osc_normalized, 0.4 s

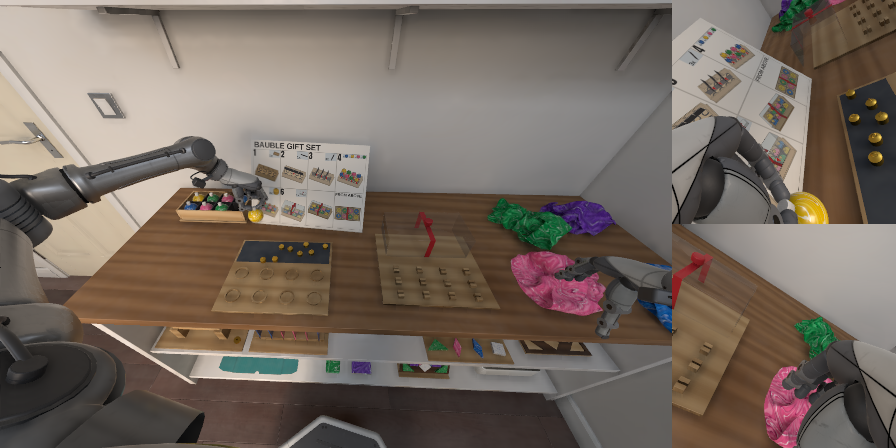R 478 -400 960, 0 0 -100, 100 0 0, 104, tips 9 -10 133, 25 112 135, 6 113 135, -11 113 131. L 635 423 917, 0 -1 -100, -59 81 -1, 1, tips 18 -38 122, 19 -62 123, 7 -48 68, -11 -47 60. Base. Head 14 42. Camera 135 20 1375, 72 18 -67, 24 -97 0

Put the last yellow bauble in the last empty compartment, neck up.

[0.000, 0.000, 0.000, 0.000, 0.000, 0.000, -1.00, 0.000, 0.000, 0.000, 0.000, 0.000, 0.000, 0.000, 0.000, 0.000, 0.000, 0.000, 0.000, 0.270, 0.530, 0.014, 0.000, 0.000, 0.320, 1.00, 0.000, 0.000, 0.000, 0.000, 0.000, 0.000, 0.000, 0.000, 0.000, 0.000, 0.000, 0.000, 0.000, 0.000, 0.000, 0.000, 0.000]
